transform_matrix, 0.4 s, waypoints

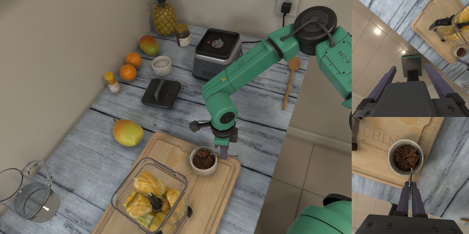R 323 -396 79, -1 5 -100, -52 -86 -4, 7. L 445 -9 388, 0 0 -100, 0 -100 0, 80. Camera 491 -21 859, -7 -60 -80, -94 31 -15
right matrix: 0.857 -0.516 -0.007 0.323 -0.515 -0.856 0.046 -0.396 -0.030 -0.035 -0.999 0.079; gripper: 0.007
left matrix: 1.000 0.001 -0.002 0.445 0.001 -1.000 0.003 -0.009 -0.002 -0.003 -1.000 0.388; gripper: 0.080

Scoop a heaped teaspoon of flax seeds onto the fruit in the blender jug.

right matrix: 0.854 -0.505 0.121 0.323 -0.479 -0.856 -0.194 -0.384 0.202 0.107 -0.974 0.079; gripper: 0.000
left matrix: 1.000 0.001 -0.001 0.445 0.001 -1.000 0.001 -0.009 -0.001 -0.001 -1.000 0.387
